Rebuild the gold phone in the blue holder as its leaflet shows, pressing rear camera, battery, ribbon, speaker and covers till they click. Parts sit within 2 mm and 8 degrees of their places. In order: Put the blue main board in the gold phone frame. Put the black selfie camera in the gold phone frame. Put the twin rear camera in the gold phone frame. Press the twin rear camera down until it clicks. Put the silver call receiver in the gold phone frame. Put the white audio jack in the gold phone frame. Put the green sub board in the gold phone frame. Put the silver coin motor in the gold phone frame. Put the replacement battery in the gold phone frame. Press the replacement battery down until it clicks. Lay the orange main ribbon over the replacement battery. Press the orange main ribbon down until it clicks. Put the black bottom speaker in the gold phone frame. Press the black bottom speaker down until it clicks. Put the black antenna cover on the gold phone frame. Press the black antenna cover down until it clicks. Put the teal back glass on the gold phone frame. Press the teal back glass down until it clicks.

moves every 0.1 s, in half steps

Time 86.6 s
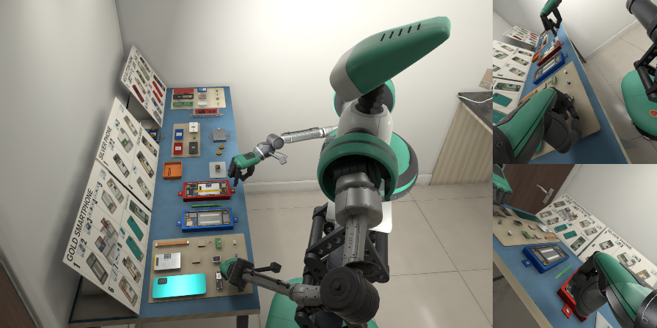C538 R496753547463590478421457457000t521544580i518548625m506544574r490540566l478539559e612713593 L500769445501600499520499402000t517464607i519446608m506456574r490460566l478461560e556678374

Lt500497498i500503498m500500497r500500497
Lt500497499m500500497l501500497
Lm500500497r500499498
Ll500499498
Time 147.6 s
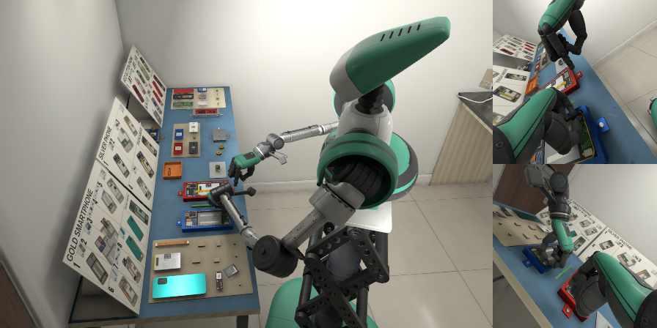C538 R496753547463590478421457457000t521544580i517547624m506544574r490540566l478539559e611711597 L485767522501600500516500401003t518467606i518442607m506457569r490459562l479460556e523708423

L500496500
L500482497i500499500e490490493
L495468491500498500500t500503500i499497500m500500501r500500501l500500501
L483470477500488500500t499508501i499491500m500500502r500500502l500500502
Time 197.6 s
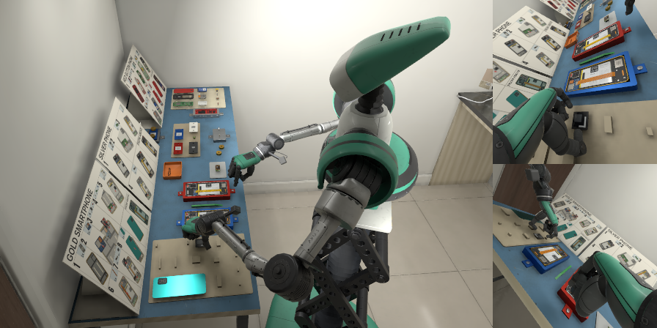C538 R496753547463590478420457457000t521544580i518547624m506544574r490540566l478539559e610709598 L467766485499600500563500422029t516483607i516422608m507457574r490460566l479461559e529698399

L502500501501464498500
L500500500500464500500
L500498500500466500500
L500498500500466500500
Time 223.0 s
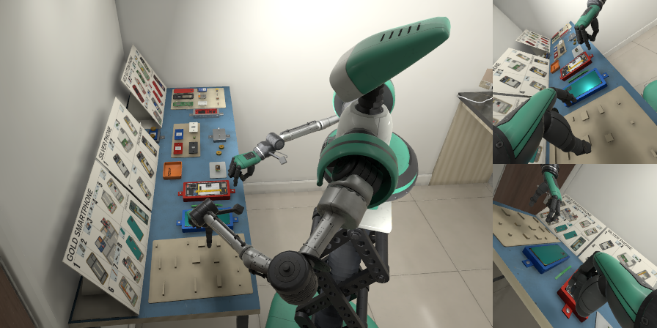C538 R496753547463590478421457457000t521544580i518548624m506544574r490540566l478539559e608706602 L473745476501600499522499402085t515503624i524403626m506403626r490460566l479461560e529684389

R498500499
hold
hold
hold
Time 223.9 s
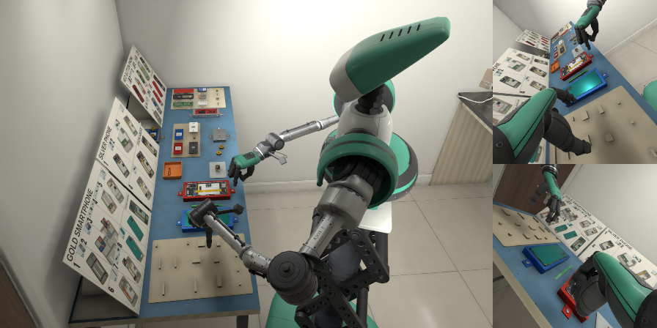C538 R496753547463590478421457457000t521544580i518548624m506544574r490540566l478539559e608706602 L473745476501600499522499402085t515503624i524403626m506403626r490460566l479461560e529684389

done
